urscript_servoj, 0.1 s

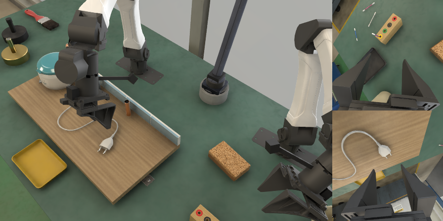R joints 22 6 99 50 88 32, 392 -130 90, 39 21 -90, 10 96 26, 60. L joints -37 -26 141 43 55 80, 312 323 75, 59 -27 -76, -79 -41 -46, 75. Camera 698 335 734, -52 -41 -75, -62 78 0
servoj([0.3909, 0.1005, 1.7212, 0.8666, 1.5289, 0.5597]) # right
rq_move(51) # right
servoj([-0.6411, -0.4589, 2.4619, 0.7494, 0.9649, 1.3985]) # left
rq_move(0) # left

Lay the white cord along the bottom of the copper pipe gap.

servoj([0.4766, 0.1768, 1.6550, 0.8940, 1.5904, 0.4561]) # right
